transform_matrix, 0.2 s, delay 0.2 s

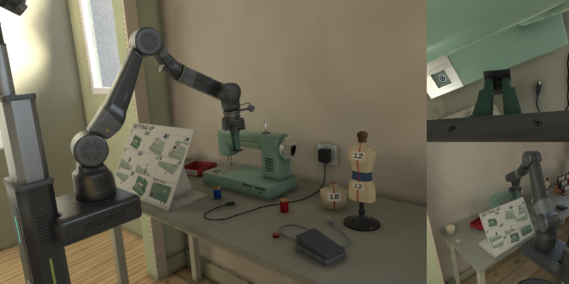R 578 -227 193, 6 -3 -100, -31 -95 1, 12. Base. Camera -451 -1224 524, 66 72 -21, 73 -68 -8
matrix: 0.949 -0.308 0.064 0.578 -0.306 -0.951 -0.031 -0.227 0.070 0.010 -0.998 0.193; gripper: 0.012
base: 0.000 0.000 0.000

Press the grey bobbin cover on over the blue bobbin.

matrix: 0.996 -0.059 0.070 0.580 -0.058 -0.998 -0.009 -0.142 0.070 0.005 -0.998 0.159; gripper: 0.000
